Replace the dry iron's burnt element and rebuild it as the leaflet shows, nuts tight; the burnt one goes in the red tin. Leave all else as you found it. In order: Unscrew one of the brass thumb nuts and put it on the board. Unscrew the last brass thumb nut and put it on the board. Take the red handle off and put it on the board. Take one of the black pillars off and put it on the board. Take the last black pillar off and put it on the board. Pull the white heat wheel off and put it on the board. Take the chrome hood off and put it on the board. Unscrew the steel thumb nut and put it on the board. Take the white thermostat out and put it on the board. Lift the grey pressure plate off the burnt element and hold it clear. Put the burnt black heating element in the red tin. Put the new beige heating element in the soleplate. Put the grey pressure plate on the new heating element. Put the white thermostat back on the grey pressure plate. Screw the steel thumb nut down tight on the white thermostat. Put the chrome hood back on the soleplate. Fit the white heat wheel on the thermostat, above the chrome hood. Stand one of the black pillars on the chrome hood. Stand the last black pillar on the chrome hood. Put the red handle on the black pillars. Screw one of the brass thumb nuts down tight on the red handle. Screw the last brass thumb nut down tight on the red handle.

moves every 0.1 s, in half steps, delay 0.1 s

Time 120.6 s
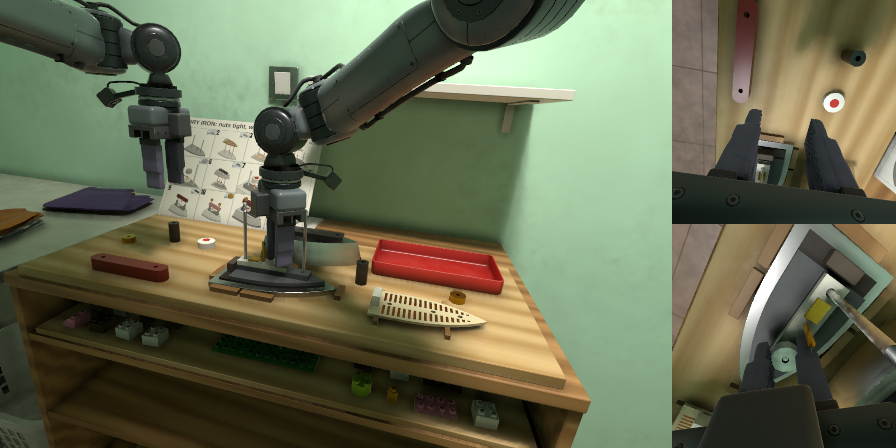C518 R483562390500600500448500586030e534471330 L429536406500600500524500597042e404474326

R498500500500554500500
R498502500500586500500
R500500504500608500500
R500500504500614500500
R500500502500616498500
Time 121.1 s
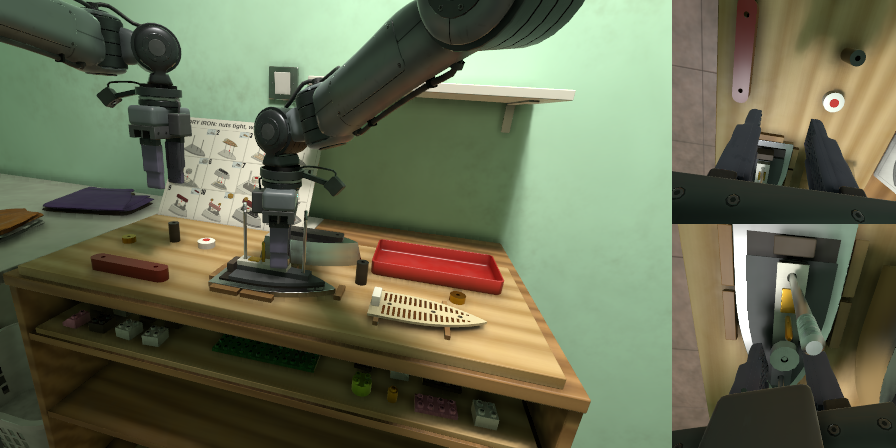C518 R483563390500600500507500600035e530473323 L429536406500600500524500597042e404474326

R502500502500616498500
R502500502502608500465
R502500500502568500500
hold
R502500502500502498500
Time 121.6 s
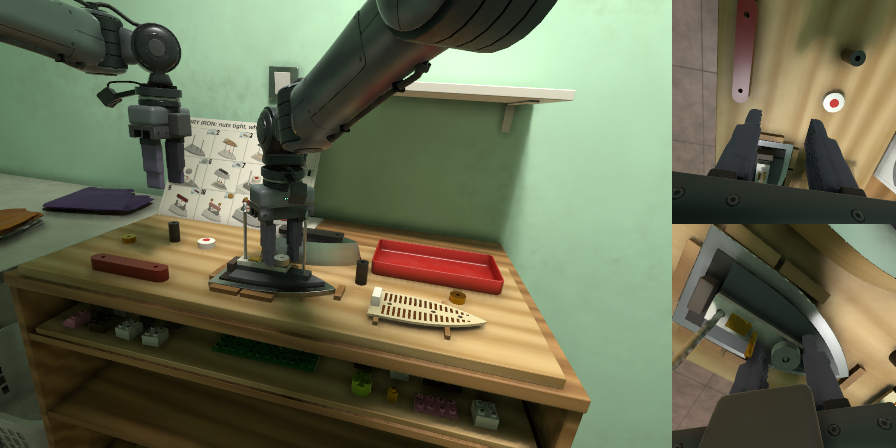C518 R483563391500600500586500551035e521474316 L429536406500600500524500597042e404474326

R500500502
hold
hold
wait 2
R498500500500450500500
R498500500500400500500
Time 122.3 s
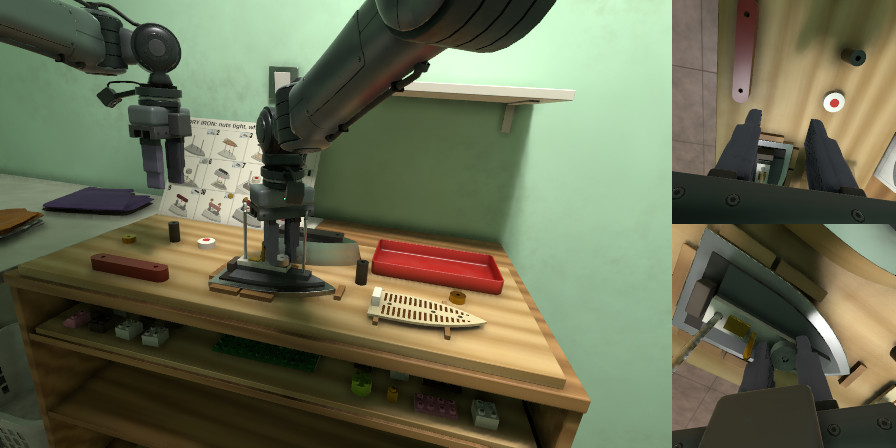C518 R483563391500600500584500555024e523474317 L429536406500600500524500597042e404474326

R498500500500384500500
R498500498500382500500
R498500498500382500500
R498500498500386500500
R500500498500404500500
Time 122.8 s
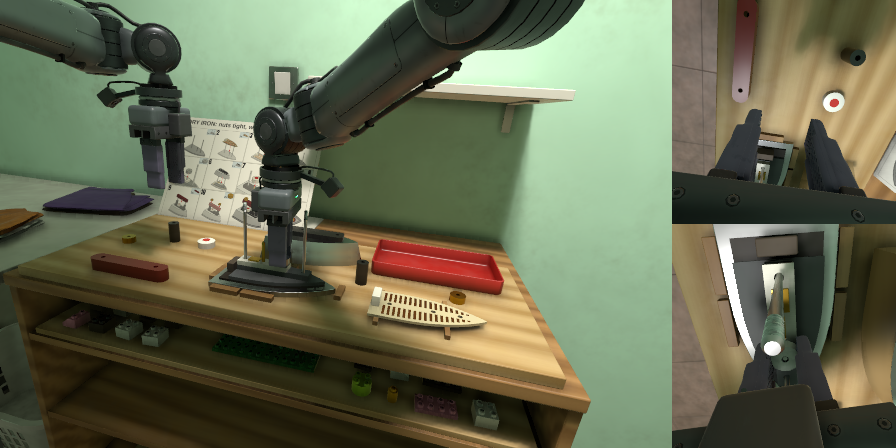C518 R483563390500600500500500600024e530473324 L429536406500600500524500597042e404474326

R500500498500426500511
R500500500500458500500
R500500500500490500500
R500500502500526500500
R500500502500556500500
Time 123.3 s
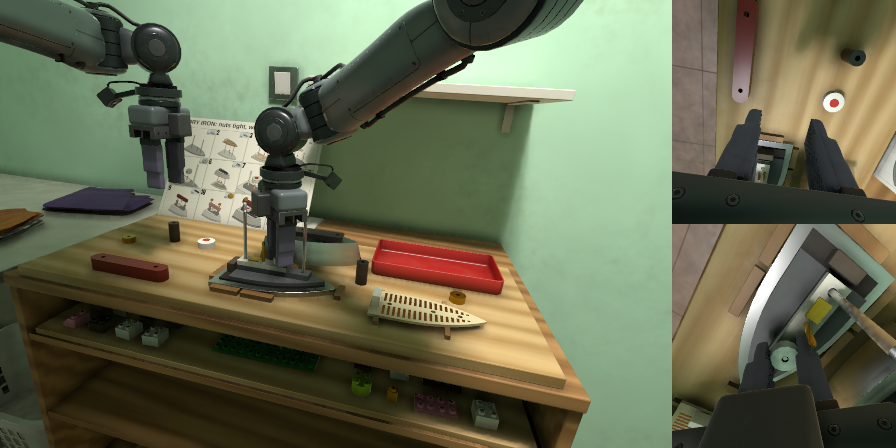C518 R483563390500600500448500585031e535471331 L429536406500600500524500597042e404474326

R498500502500586500500
R498500502500608500500
R500500502500616500500
R502500502500616500500
R502500502500616498500
